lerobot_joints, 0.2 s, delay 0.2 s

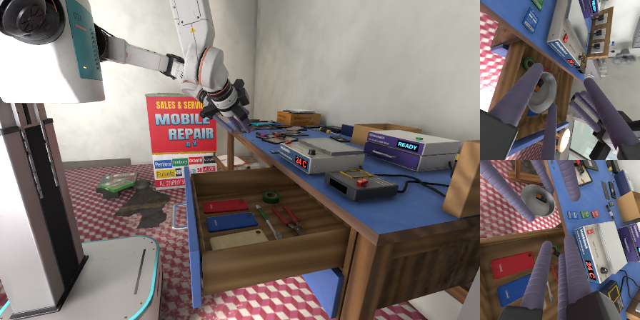R joints 141 0 -5 129 -71 51 95, 580 -152 267, 55 51 -66, 52 41 75, 26. L joints 83 40 75 122 5 47 151, 590 -60 264, 61 -60 -52, 37 -37 85, 78. Torso joints 687. Camera 386 -814 374, 25 92 -30, 97 -26 2
{"right_j1.pos": 140.7, "right_j2.pos": 0.4, "right_j3.pos": -5.3, "right_j4.pos": 128.5, "right_j5.pos": -71.1, "right_j6.pos": 50.9, "right_j7.pos": 95.0, "right_grip.pos": 22, "left_j1.pos": 83.1, "left_j2.pos": 40.5, "left_j3.pos": 74.8, "left_j4.pos": 122.1, "left_j5.pos": 5.0, "left_j6.pos": 46.9, "left_j7.pos": 150.6, "left_grip.pos": 67, "t1.pos": 686.6}

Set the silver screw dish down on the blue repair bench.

{"right_j1.pos": 146.8, "right_j2.pos": -1.6, "right_j3.pos": 0.8, "right_j4.pos": 127.2, "right_j5.pos": -86.9, "right_j6.pos": 43.8, "right_j7.pos": 109.9, "right_grip.pos": 21, "left_j1.pos": 83.0, "left_j2.pos": 40.4, "left_j3.pos": 74.8, "left_j4.pos": 121.9, "left_j5.pos": 5.1, "left_j6.pos": 46.7, "left_j7.pos": 150.6, "left_grip.pos": 66, "t1.pos": 687.0}
